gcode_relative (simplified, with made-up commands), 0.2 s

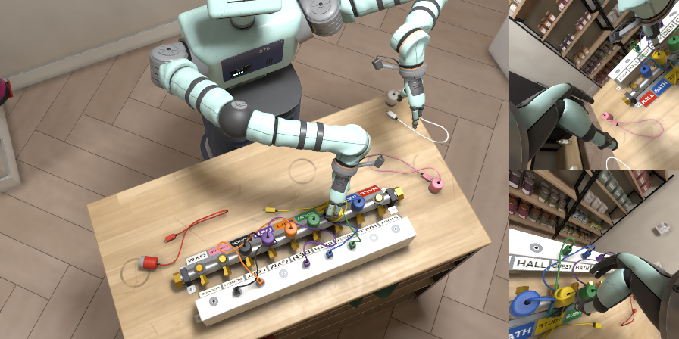R 572 54 180, 1 -2 -100, 70 -71 2, 53, tips 13 6 105, 20 72 105, 5 72 105. L 441 306 283, -1 -1 -100, -100 1 1, 50, tips 12 4 105, 13 -82 106, 6 -37 62. Base. Camera 970 -275 1572, -38 11 -92, 37 93 -4

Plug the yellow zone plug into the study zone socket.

T1 G91 G1 X-9.9 Y-27.6 Z19.7 A-0.1 B0.1 C2.4 S53.0
T2 G91 G1 X-7.5 Y-22.3 Z11.5 A-2.6 B-0.4 C-1.3 S34.6
T2 M100 (thumb) 0.1 -7.2 0.2
T2 M100 (index) 0.0 7.4 0.2
